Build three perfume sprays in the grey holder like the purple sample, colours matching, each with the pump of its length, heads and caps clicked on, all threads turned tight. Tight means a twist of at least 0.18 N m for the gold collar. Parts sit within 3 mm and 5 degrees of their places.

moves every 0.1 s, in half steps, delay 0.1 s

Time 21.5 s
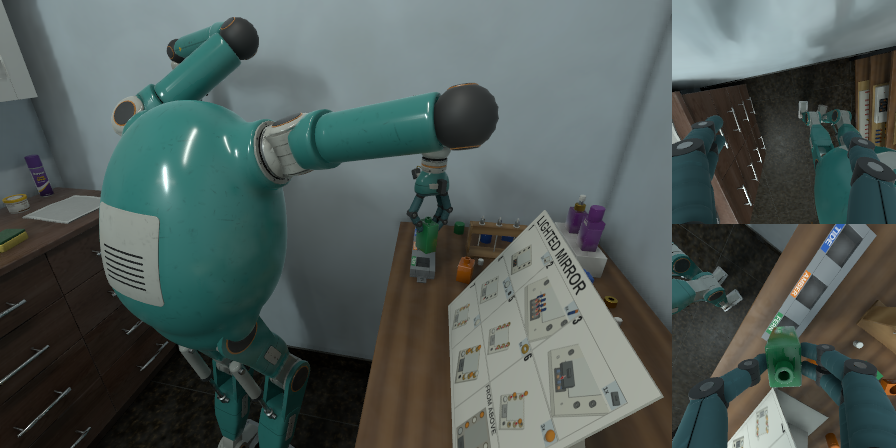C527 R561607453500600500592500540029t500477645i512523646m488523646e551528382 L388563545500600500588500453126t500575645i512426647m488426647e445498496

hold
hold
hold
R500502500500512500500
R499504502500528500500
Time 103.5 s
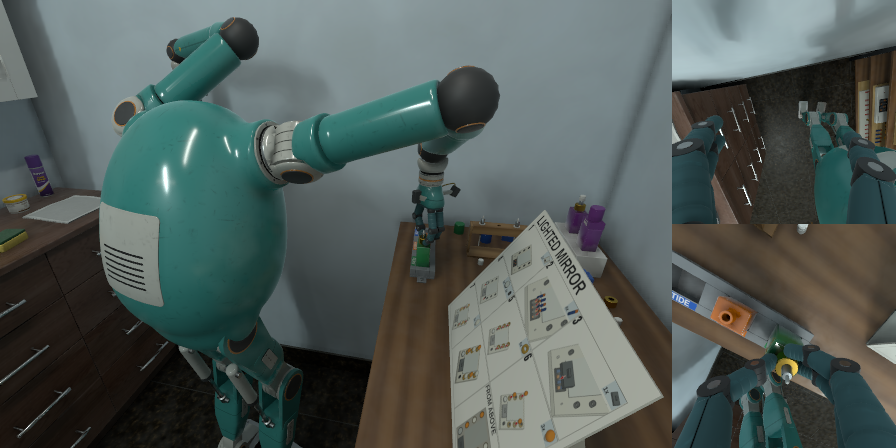C527 R561616455500600500533500406012t500485644i512508644m488519647e553523389 L388563545500600500588500453126t500575645i512426647m488426647e446498496

R500502500500504500500
hold
Ri500498499m500474489
Rt500514493m500480492
Rt500505498i500499500m500493498
Rt500499500i500501500m500501500
Rt500498500i500502500m500502500
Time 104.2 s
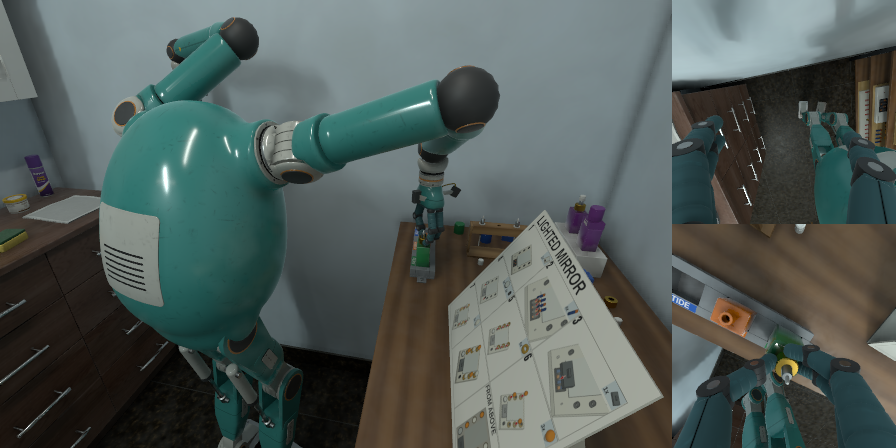C527 R561616455500600500532500405013t500484644i512508644m488520647e553522389 L388563545500600500588500453126t500575645i512426647m488426647e446498496

Rt500497500i500504500m500503500
Rt500496500i500505500m500504500
Ri500505501
R500500500t500499500i500504501m500503500
Ri500503500
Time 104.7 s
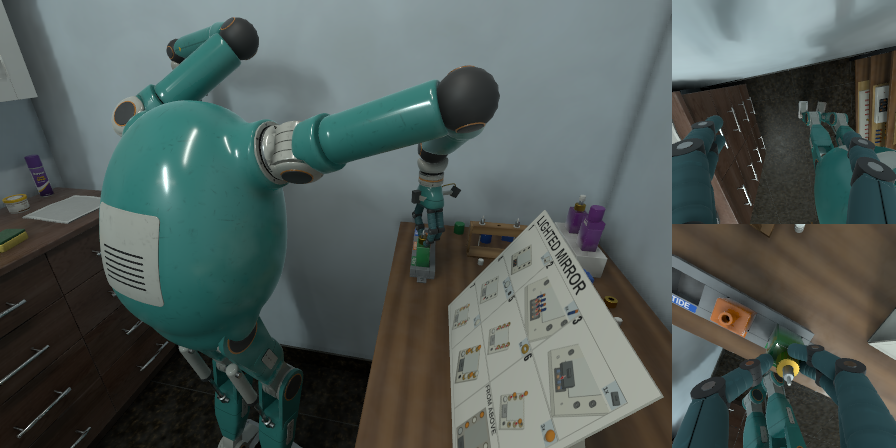C527 R561616455500600500531500405022t500479644i512513644m488524647e553522389 L388563545500600500588500453126t500575645i512426647m488426647e446498496

Ri500502500m500502500
Ri500500499m500499500
Ri500499500
hold
R500498500
R500486500
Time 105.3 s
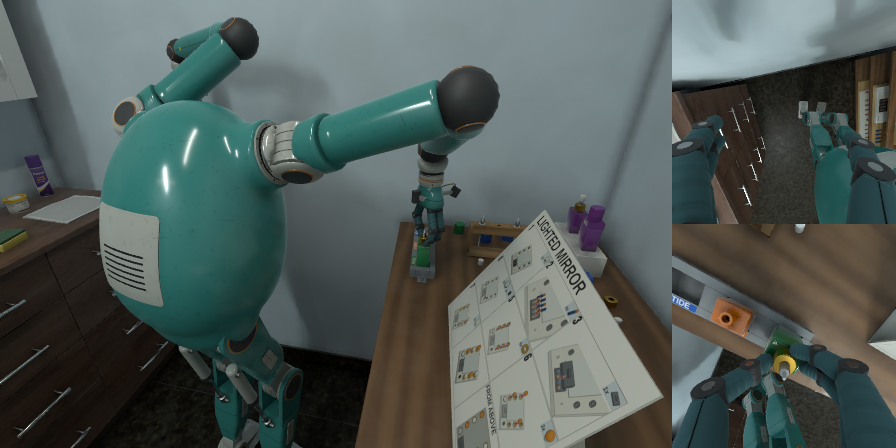C527 R561616455500600500531500405023t500480644i512514645m488524647e553522389 L388563545500600500588500453126t500575645i512426647m488426647e446498496

R500468500
R500446500e487490480
R504430499t500496500i500507501m500503500
R529428492t500489501i500516502m500508500
R555442480t500489501i500516502
